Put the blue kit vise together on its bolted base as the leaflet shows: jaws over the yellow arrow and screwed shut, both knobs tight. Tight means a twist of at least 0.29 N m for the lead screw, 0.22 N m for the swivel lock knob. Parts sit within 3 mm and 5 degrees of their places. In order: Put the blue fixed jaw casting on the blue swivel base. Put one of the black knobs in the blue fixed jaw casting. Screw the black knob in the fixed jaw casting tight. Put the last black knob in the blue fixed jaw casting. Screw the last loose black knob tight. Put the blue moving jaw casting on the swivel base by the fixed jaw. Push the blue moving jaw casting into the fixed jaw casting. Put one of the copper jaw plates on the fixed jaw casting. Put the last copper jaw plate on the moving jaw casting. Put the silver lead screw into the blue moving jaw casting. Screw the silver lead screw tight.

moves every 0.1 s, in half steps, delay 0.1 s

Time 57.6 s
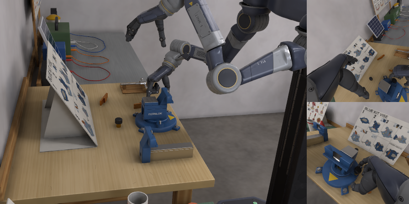C525 R510657596506594468409492460035t515517624i516590626m507543574r490540566l479539559e585642673 L497587563493599514595511471096t515512623i521394624m504394625r487393622l472396602e558602516

R474498482i501485499
R478498452i500499500
R488500460i500505500
Ri500506501
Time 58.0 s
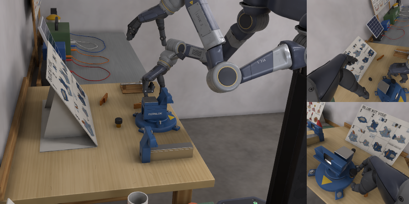C525 R505657594506594468408492461024t515517624i515570625m507543574r490540566l479539559e578639672 L498587565493599514595511471096t515512623i521394624m504394625r487393622l472396602e558602517

hold
hold
hold
hold
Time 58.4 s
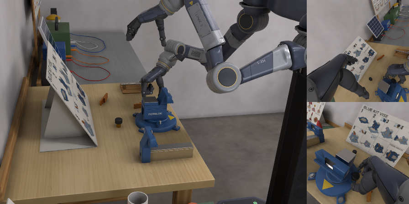C525 R505657592506594468408492461027t515517624i515576626m507543574r490540566l479539559e577640671 L498587565493599514595511471096t515512623i521394624m504394625r487393622l472396602e558602516

hold
R500498500
hold
hold
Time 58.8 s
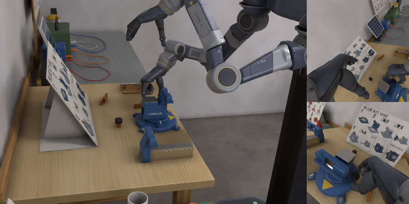C525 R505657592506594468408492461027t515517624i515576626m507543574r490540566l479539559e577639671 L498587564493599514595511471096t515512623i521394624m504394625r487393622l472396602e558602516

hold
R520500482e500502498
R536500470
R534498490
